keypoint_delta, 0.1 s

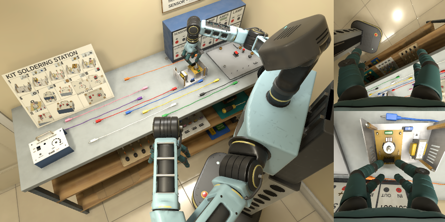R 92 881 911, 0 100 1, -86 0 -51, 22, tips 19 -19 131, 19 19 131, -19 19 131, -19 -19 131. L -31 747 283, -1 100 0, -99 -1 14, 112, tips 19 66 131, 19 -66 131, -19 -66 131, -19 66 131. Base. Camera 963, -4 84 54, 100 5 0

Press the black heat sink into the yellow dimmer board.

R500500500493500496507500504t500504500i500495500m500495500r500505500 L500500500
